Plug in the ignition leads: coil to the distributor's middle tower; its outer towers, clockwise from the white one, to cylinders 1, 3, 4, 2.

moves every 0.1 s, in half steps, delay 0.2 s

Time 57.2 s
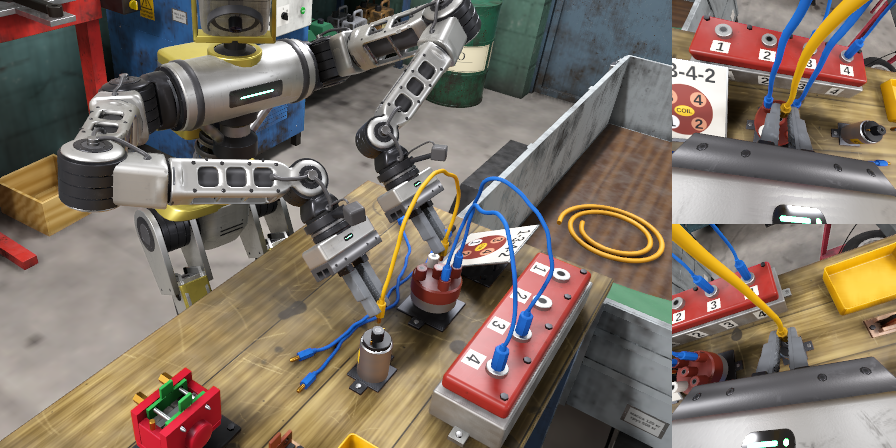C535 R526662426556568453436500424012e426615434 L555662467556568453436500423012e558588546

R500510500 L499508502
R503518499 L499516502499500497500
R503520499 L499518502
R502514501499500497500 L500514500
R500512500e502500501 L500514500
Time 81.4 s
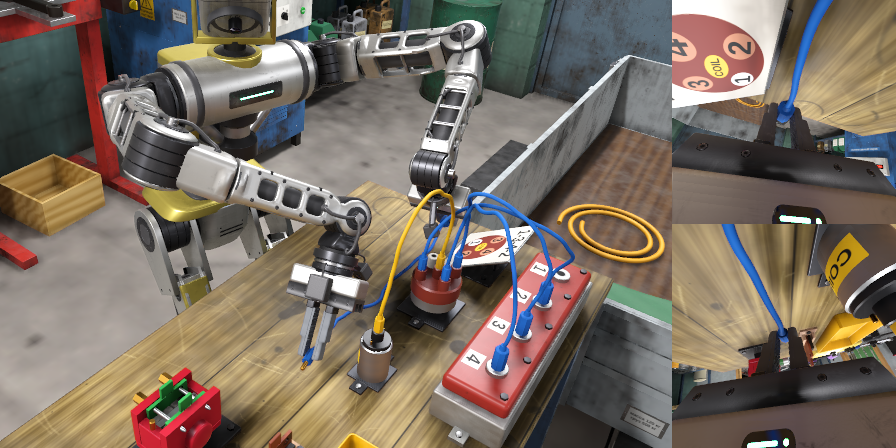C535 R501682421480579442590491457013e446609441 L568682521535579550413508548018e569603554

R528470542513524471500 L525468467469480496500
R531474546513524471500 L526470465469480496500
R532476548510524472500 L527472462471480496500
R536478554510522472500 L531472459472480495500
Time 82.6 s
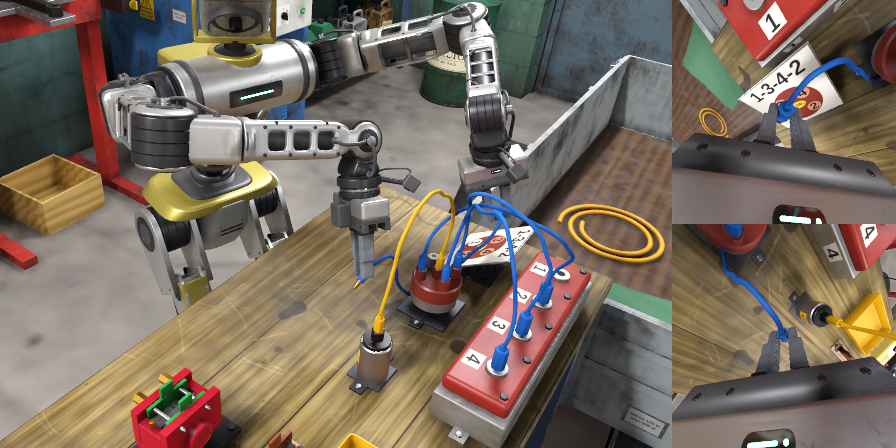C535 R522665452514593466534463414013e448604443 L586663496531595503406531489018e571598566

R545490552511524470500 L537488455469480496500
R545492547511524470500 L536490457470480494500
R545492543513524471500 L535492458470480494500
R543492538512524472500e522502514 L534492460469480496500e500504496
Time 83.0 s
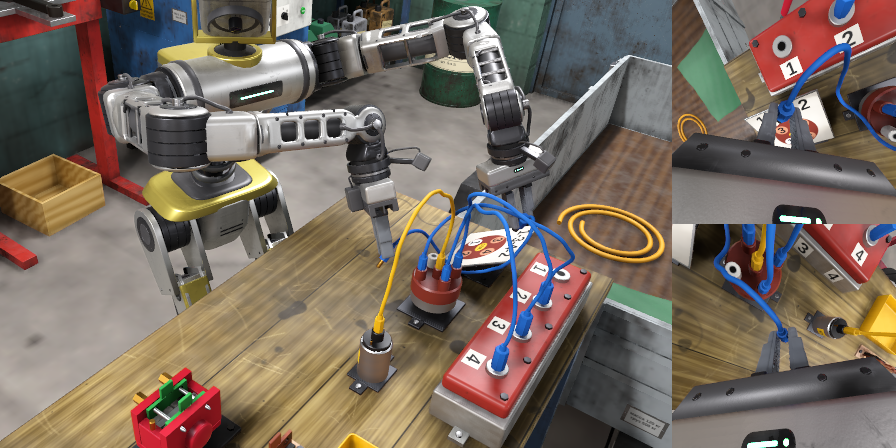C535 R532662463528591469511465407013e453605445 L594660486535593487410529468018e571600565

R542494533510524472500e522502514 L534494462469480496500
R543496527511524470500e522506514 L531494463469482496500
R543498521511522470500e519512510 L528498466469482496500
R539500515511522470500 L528500471469480496500
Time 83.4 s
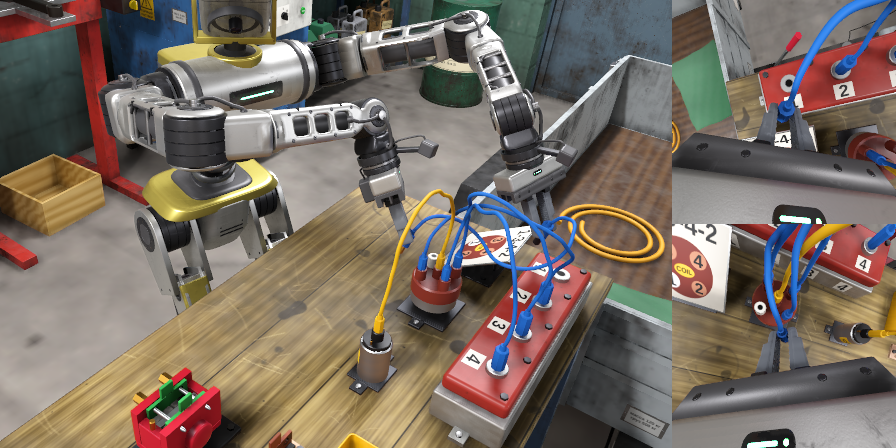C535 R541661471542586470487473405013e458606448 L601658478541587472417523449018e571601564

R537500509511524470500 L524502473470480494500
R530502506512524472500 L520504478472480495500
R523504501512524472500 L513506484471480496500
R515506500508520475500 L508506491475484498500
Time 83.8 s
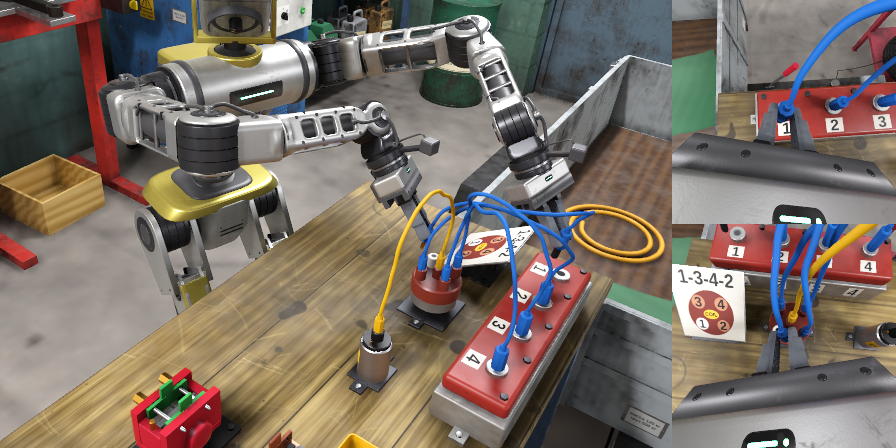C535 R550661475555577468466486407013e462610450 L607658471549578460426512434018e572604564

R506508501506514481500 L503506497480488496500
R500506500505508489500 L501506498488492497500
L500504500
hold
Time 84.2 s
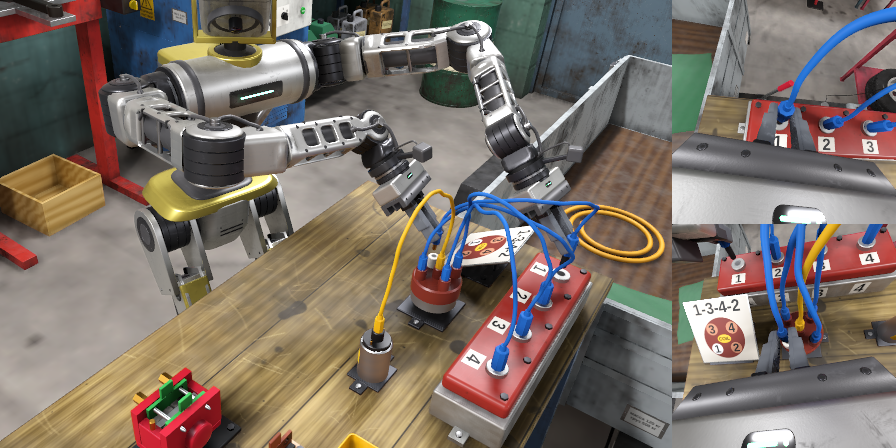C535 R553662475563569465452499412013e463614450 L609659469556569453435501424018e573607565

R500498500497500501500
L500498500
hold
hold
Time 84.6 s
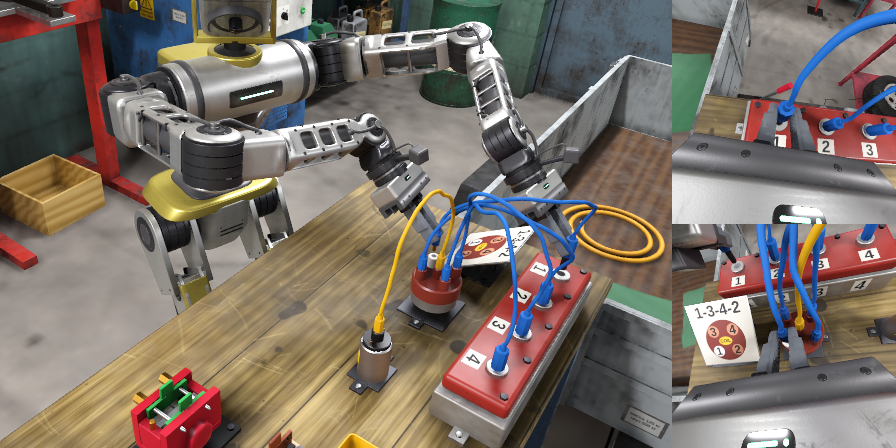C535 R553662475563569464450500413013e463615449 L609660469557568453436500423018e573607565

R503506499499500497500 L500504500
R503510499498500495500 L500510500501500498500
R501512498 L500514500
R501512498499500497500 L500514500
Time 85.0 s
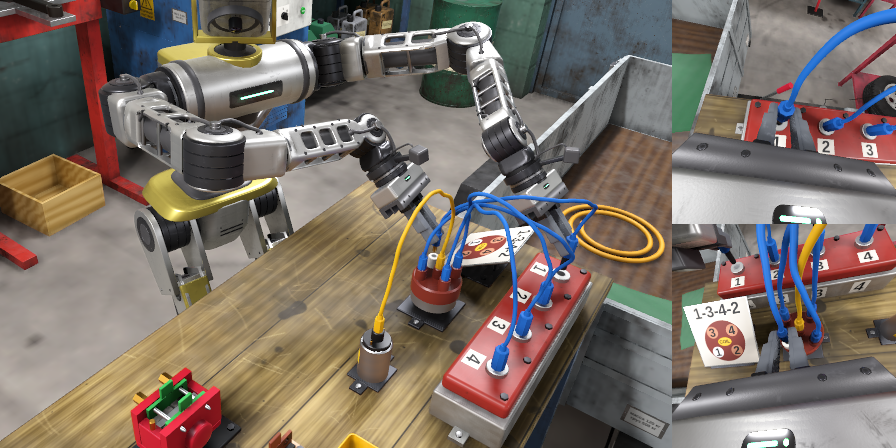C535 R553663475564568463450500413013e463615450 L609660469557568453436500423018e573607565

R500514500 L500514500
R499516502 L500516500
R500514500 L499514502502500501500
R500514500499500502500 L500512500
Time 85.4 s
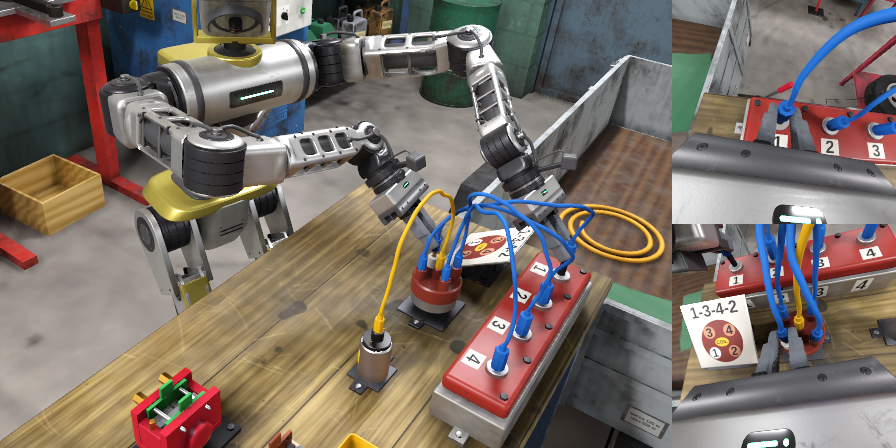C535 R554665475565566463450500413013e463617449 L609663468557567453436501423018e573609564

L500508500
R499504497
hold
hold
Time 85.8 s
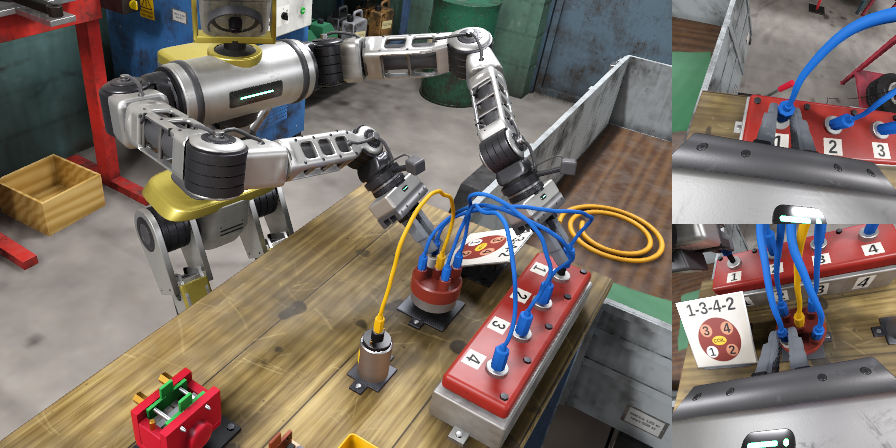C535 R553667475565566463450500413013e464618449 L609665468557568453436501423018e574610564

R500504500 L499514502
R500506500 L499524502e500504496
R500514500501500503500e502498501 L501536503e501510494
R498522499 L500542504505500504500e501514492
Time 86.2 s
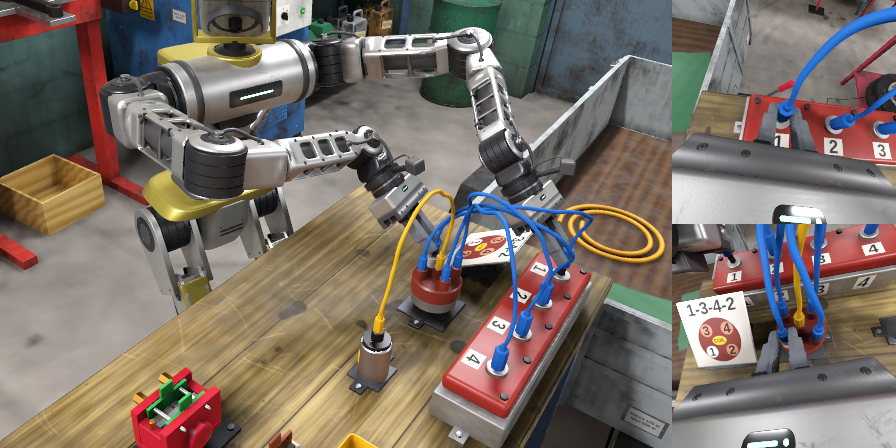C535 R553667475565566463450500413013e464618449 L609666469557567453436501423018e574610564

R496528498502500505500 L499548506508500506500e501514494
R496534500504500510500 L499560508509500508500e500516489
R494542499505500513500 L498566510511498509500
R493550501505500513500 L496562514513498510500
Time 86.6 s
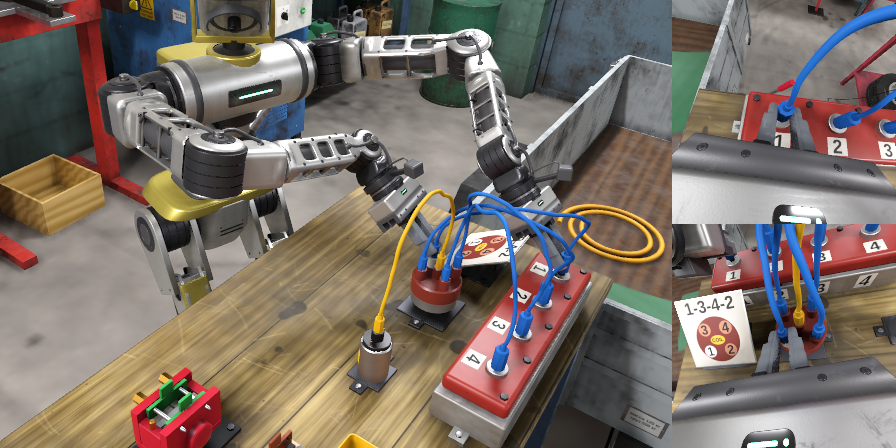C535 R553669475566566463450500413013e464618450 L609669468557567453436501423018e574611563

R493554501504500515500 L496568514
R491558501506500516500 L498572514515498511500
L498574514
R493554501 L496568514
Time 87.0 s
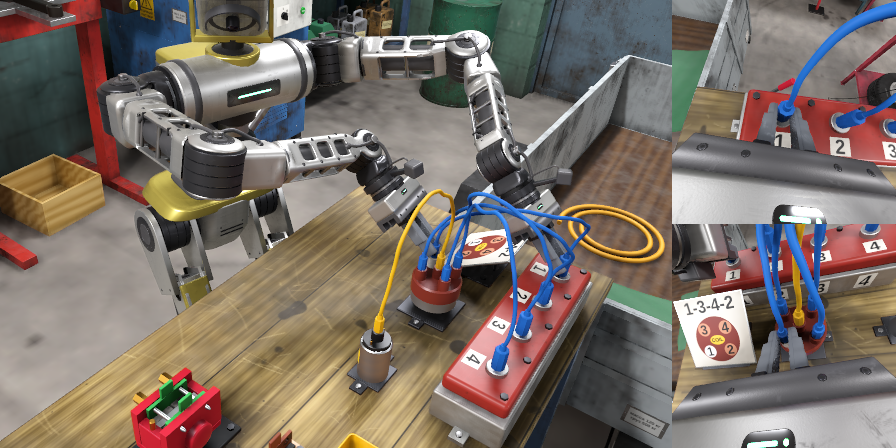C535 R553669475565566463450500413013e464619450 L609670468557567453436501423018e574612562

R497530501504500510500 L499538508508500506500
R500504500501500503500 L499506502504500502500
R503496499 L500496500502500501500
hold
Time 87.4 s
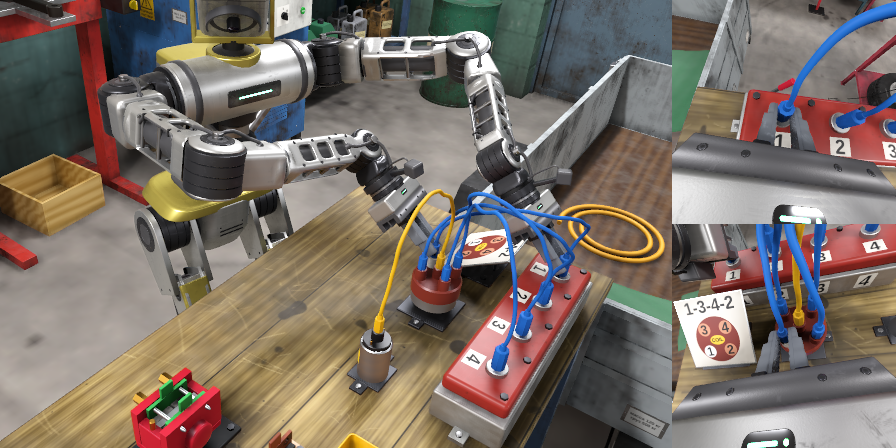C535 R553669475565566463450500413013e464619450 L609670468557567453436501423018e574612563

R500504500 L499504502e499492497
R497510501499500502500 L498514504503500503500
L498512504
R500506500501500503500 L499508502502500501500
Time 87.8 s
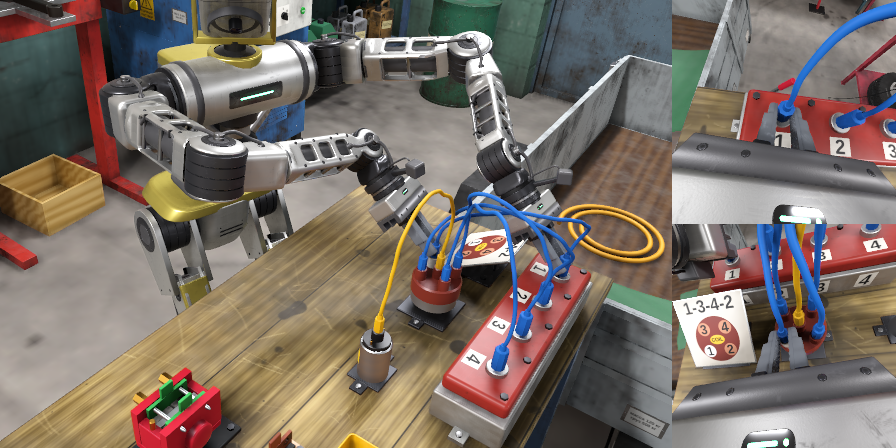C535 R553669475565566463450500413013e464619449 L609670468557567453436501423018e574612563

L499506502
R500504500
R500504500500500500500
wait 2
R500504500502500501510 L499506502502500501510
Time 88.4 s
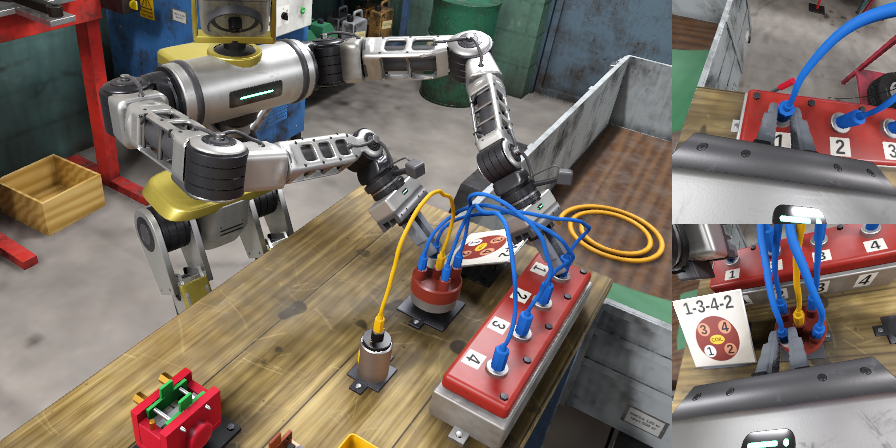C535 R553669475565566463450500413013e464619449 L609670468557567453436501423018e574611563

R500504500502500501508 L499506502502500501508
R500502500500500500500
L500500500
R499500502 L499498502
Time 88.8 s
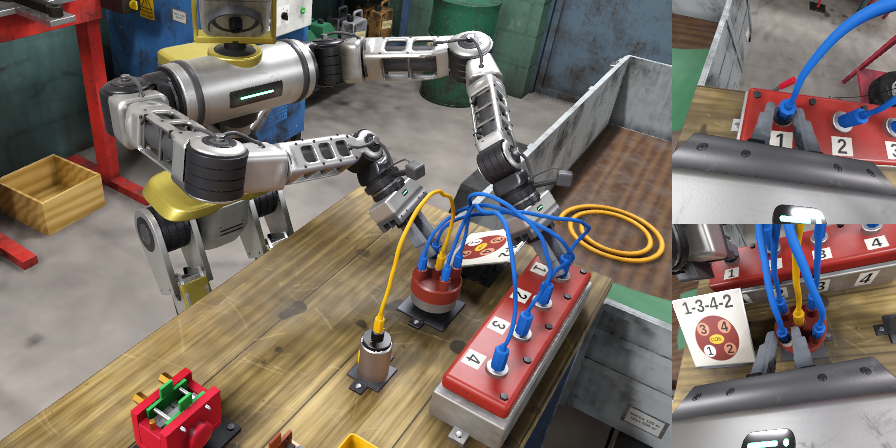C535 R553669475565567463450500413021e464619449 L609671469557568454436501423026e574611563

R491492505 L493492506
R483482510e493478497 L484482513
R470468515e489472495 L474468521
R461462520 L470460531
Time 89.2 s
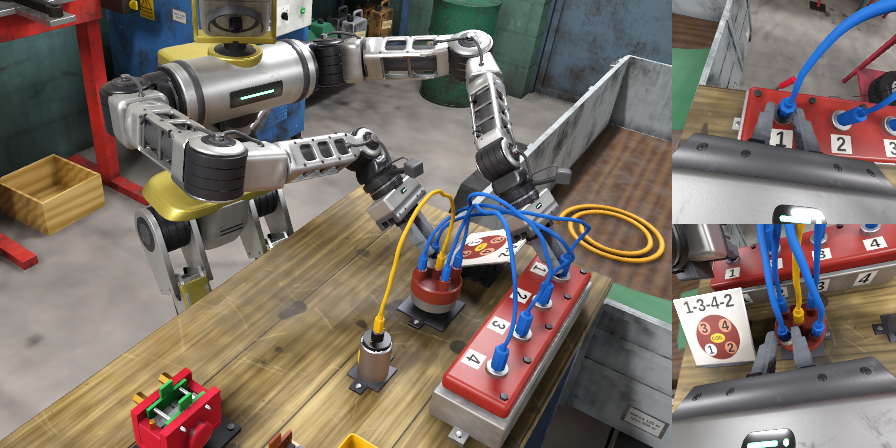C535 R553669475565567463450500413021e464619449 L609670469557568454436501423026e574611564

R460464522 L479460543
R463474521 L495466557
R467482521 L512470564
R469488517 L523472564e498494566
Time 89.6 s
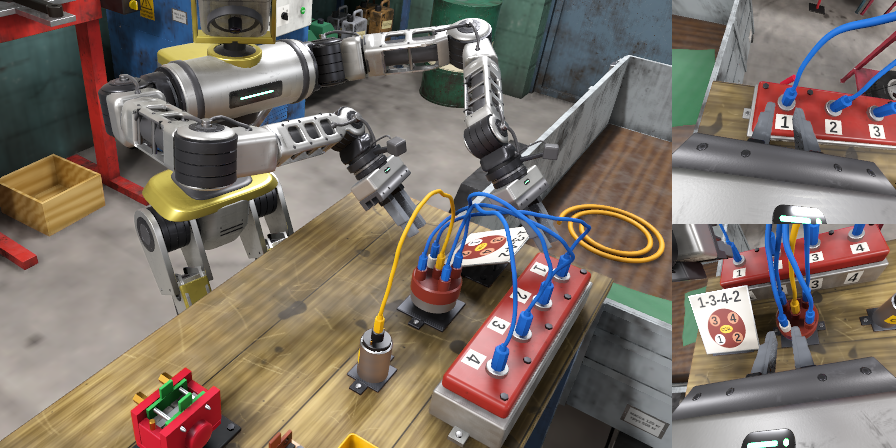C535 R544661480565567463451500413021e461613448 L603661477557568454436501423026e574607571

R471492516 L531476561e496498566
R475496513500500500540 L534478558500500500540e495504563
R479500513500500500540 L536484552500500500540e494508554
R483504510500500500537 L537486546500500500528e494508545
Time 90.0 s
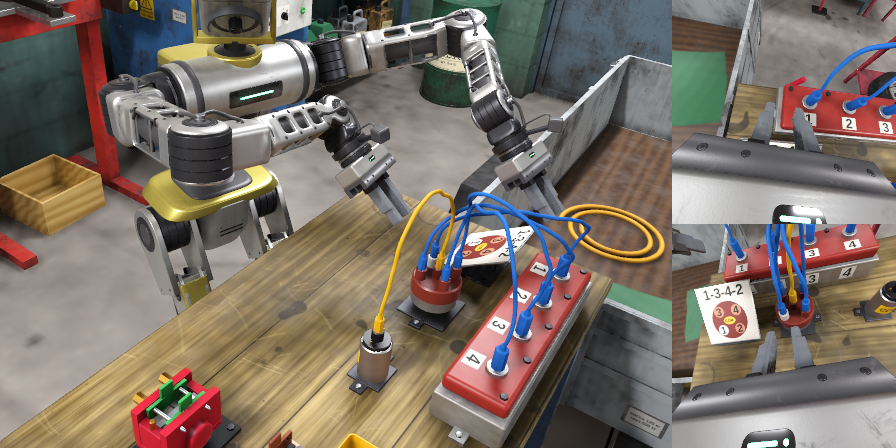C535 R538658484565567463450500413021e459611447 L609655491557568453436501423027e574606586

R486504507 L532488538
R489504506 L526490531
L514496517
hold
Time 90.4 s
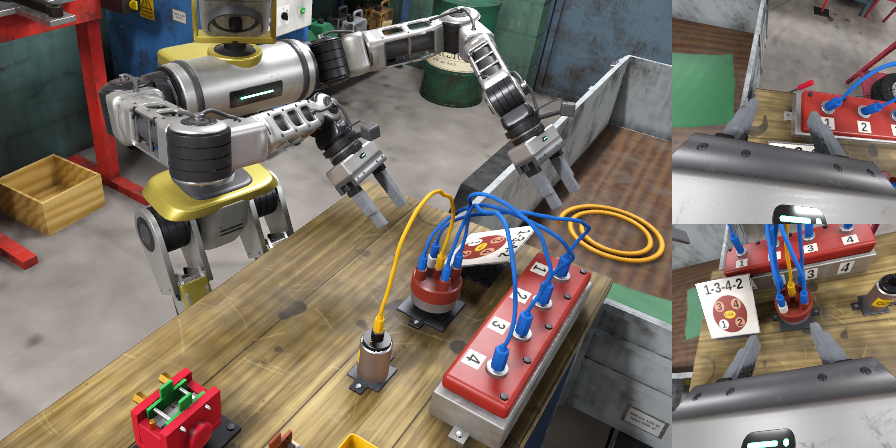C535 R534658486565566463451500413070e459611447 L616653500557568453436501423069e573608596

hold
hold
hold
hold
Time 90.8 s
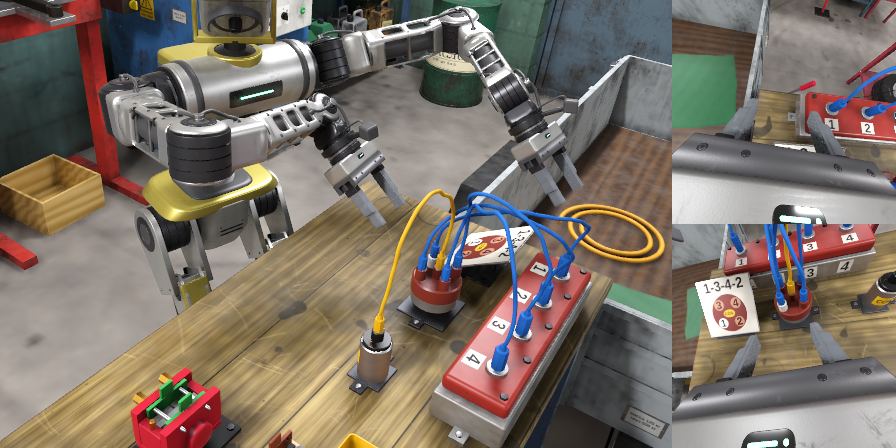C535 R534659486565567463450500413070e459611447 L617652501557568453436501423069e573609598

hold
hold
hold
hold
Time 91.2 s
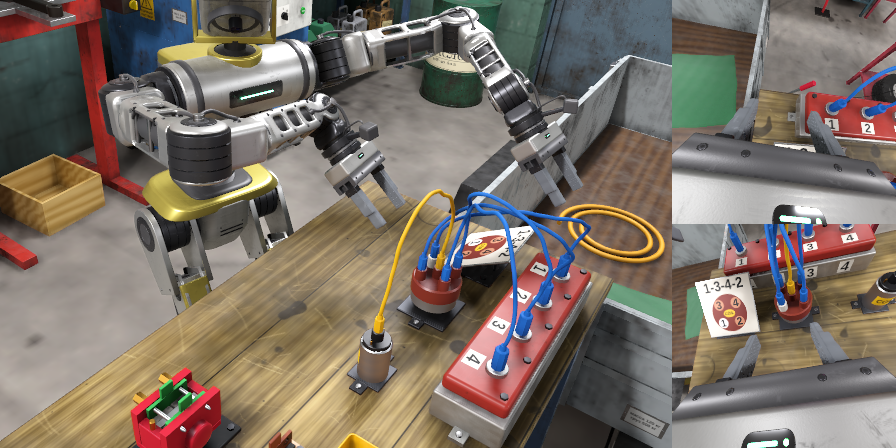C535 R534659486565567463450500413070e459611447 L617652501557568453436501423069e573609598

hold
hold
hold
hold
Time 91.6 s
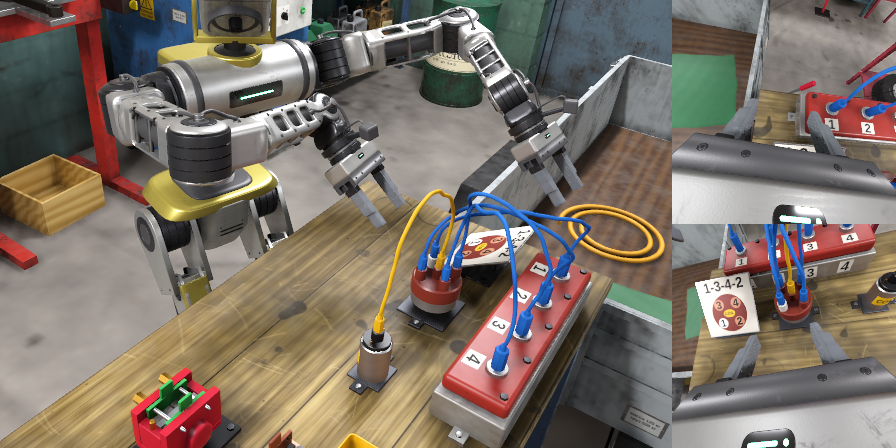C535 R534659486565567463450500413070e459611447 L617652501557568453436501423069e573609598

done
